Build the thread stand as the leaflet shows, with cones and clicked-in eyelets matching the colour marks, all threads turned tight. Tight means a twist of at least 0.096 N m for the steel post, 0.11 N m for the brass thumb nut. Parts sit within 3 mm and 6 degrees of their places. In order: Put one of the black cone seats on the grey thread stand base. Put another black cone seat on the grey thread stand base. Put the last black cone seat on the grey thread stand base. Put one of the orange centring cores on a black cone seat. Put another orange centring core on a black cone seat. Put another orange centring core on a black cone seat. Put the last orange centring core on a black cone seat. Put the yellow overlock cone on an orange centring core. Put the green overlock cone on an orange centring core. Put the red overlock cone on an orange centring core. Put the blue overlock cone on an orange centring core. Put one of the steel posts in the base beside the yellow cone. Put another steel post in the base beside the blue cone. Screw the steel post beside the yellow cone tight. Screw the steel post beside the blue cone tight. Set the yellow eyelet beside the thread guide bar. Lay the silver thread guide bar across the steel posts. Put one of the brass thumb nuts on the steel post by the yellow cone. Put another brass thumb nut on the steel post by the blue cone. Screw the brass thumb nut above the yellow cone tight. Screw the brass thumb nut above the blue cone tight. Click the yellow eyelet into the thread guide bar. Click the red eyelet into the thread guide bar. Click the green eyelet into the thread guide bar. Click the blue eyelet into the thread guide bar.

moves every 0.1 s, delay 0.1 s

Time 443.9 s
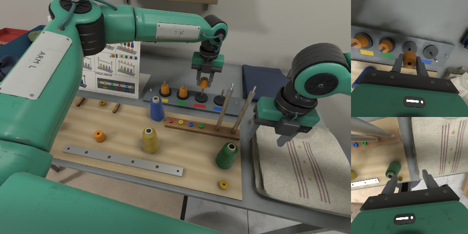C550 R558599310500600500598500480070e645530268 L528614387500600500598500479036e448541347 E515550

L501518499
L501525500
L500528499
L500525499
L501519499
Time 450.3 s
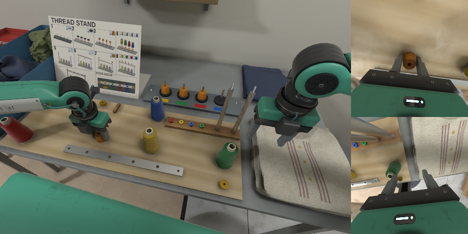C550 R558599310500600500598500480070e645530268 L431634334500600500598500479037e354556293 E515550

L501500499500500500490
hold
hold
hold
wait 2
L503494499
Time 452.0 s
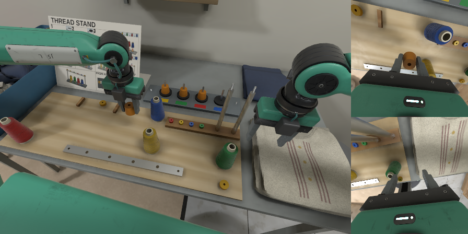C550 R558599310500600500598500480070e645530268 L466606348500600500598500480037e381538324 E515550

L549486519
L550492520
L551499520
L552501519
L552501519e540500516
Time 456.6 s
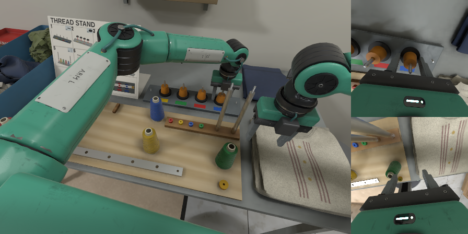C550 R558599310500600500598500480070e644530268 L548628382500600501598500479052e468554345 E515550

L499474498
L497463495
L491457490e477472502
L484457485
L476465479
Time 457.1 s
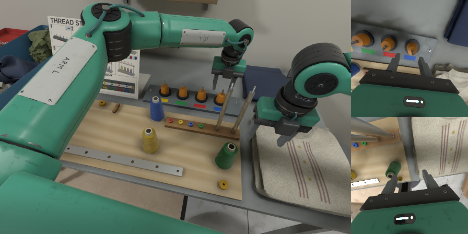C550 R558599310500600500598500480070e644530268 L544609379501600501598500479052e460541345 E515550

L470477474
L465487470
L462493466499500501500
L460496464e445490496
L460496464499500500508e445490493
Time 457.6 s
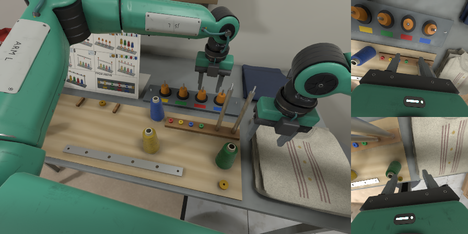C550 R558599310500600500598500480070e645530268 L527601364500600501598500479052e442534345 E515550

L459497464
L460497465500500501505
L460497465
L460497464
L460497464e446501482
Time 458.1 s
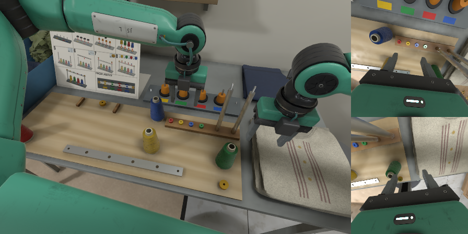C550 R558599310500600500598500480070e645530268 L504599345500600501598500479065e419529341 E515550

L460497465e447501479
L462497466e449504478
L466498469e452507478
L473502475e459510480
L480507481e466513484
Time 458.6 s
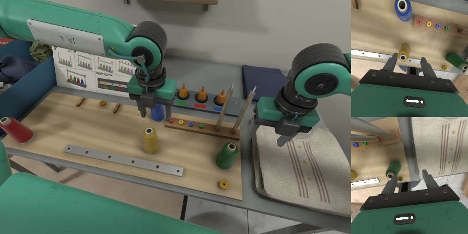C550 R558599310500600500598500480070e645530268 L482598327500600501598500479065e395528331 E515550

L488509488e474512488
L495509493e480510491
L499506497
L501503499
L501501499
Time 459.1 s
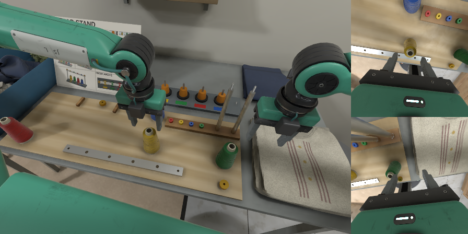C550 R558598310500600500598500480070e645530268 L478601323500600500598500479065e391530329 E515550

hold
hold
L501506499
L502513499
L503522500
L503528500
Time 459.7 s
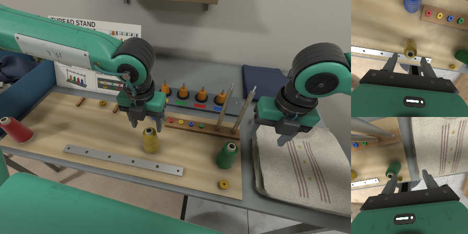C550 R558598310500600500598500480070e645530268 L478604323500600500598500479065e391531330 E515550

L502529500e489516499
L501525499
L501517499
L501511498
L501505499
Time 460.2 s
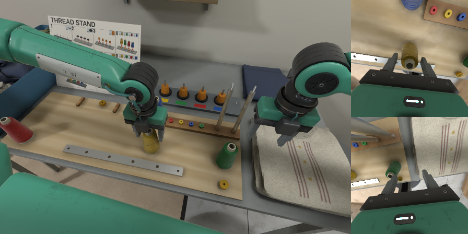C550 R558598310500600500598500480070e645530268 L479617324500600500598500479065e394538333 E515550

hold
hold
L501500499500500500474
hold
hold
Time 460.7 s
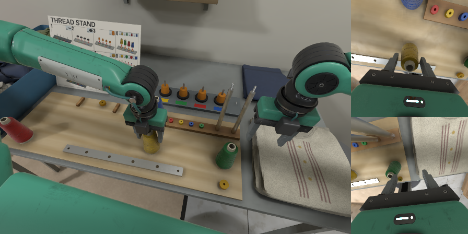C550 R558598310500600500598500480070e645530268 L479618324500600500598500479050e394538333 E515550

hold
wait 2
R498497499 L502494499500500500490
R493494498 L505487501
R484495498 L512481509
R475498498500500500496 L520479517
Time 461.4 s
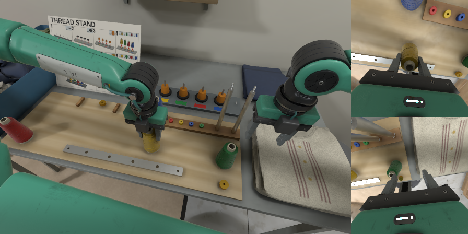C550 R556597310500600500598500480070e642528271 L480614325500600500598500479046e395536334 E515550

R470501499 L528482526e511492504
R470504499 L533486534e516495507
R476509498 L533488540e516499507
R484512498 L528489543e514502506
R491510498 L522489546e508502504
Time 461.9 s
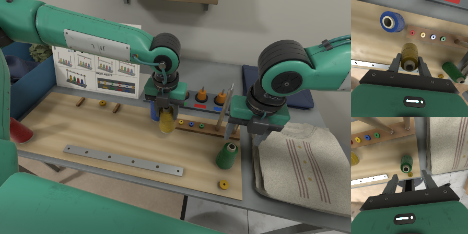C550 R541599309500600500598500480066e632526283 L495605343500600500598500479046e410532339 E515550

R497508498 L516489548e505503503
R500505499 L508489550e501505502
R501503499 L500489550e497506501
L492489550e494507500
L487489549e492506499
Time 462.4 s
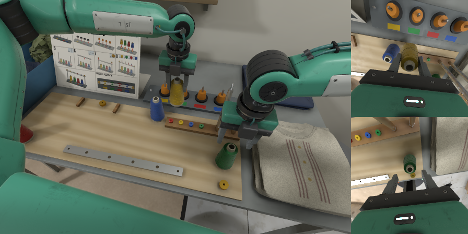C550 R539602309500600500598500480066e630527284 L500599370500600500598500479046e416533341 E515550

R501500499 L483490544e492505499
L481491538e490504498
L481495531
L485500524
L490504515
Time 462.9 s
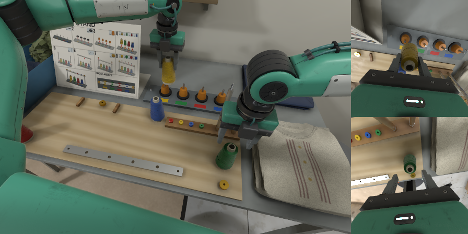C550 R539602309500600500598500480066e631527284 L490595392500600500598500479046e415534341 E515550

L494505508
L498504502
hold
hold
hold
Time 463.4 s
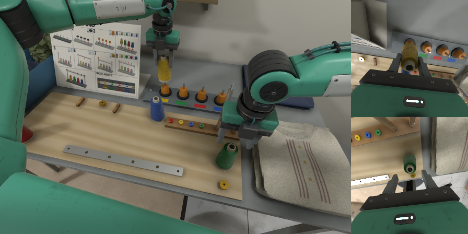C550 R539602309500600500598500480066e631527284 L487597396500600500598500479046e415535341 E515550

L501500499
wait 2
R501507499 L501502498
R502514500 L501505498
R503522501 L501508499
R503528501e486510517 L501511499
R503529501 L501518498
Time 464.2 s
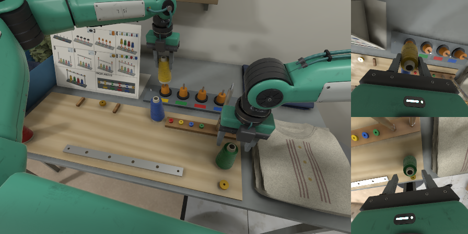C550 R539609310500600499598500480066e630531287 L488599396500600500598500479046e415537342 E515550

R502525500 L501524498
R501518499 L501525499
R501511499500500500473 L501524499
R501506498 L501518498
L501512498500500500520
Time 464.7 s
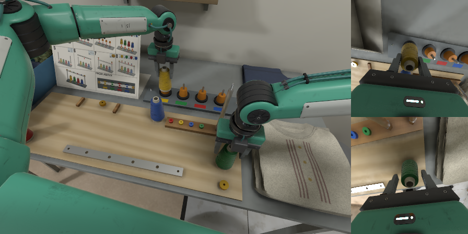C550 R539619310500600499598500480047e630536289 L488612395500600500598500479046e415543343 E515550

L500506499
hold
hold
R501502499500500500490
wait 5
R501495499 L501494499
